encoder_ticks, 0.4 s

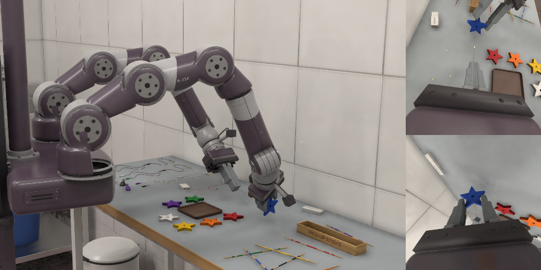R joints 9 55 9 92 91 40 157, 575 -121 61, 40 59 -70, -78 -17 -60, 37. L joints 1 55 17 78 74 49 40, 552 31 64, 15 -73 -67, -98 -21 0, 0. Torso joints 702. Base. Camera -220 -1451 569, 40 89 -21, 91 -41 0
2146,2677,2151,3098,3080,2508,3833,37,2055,2672,2242,2940,2894,2610,2502,0,702,0,0,2048

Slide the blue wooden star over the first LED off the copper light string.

2146,2677,2152,3098,3080,2508,3833,32,2055,2672,2242,2940,2894,2609,2502,2,702,0,0,2048
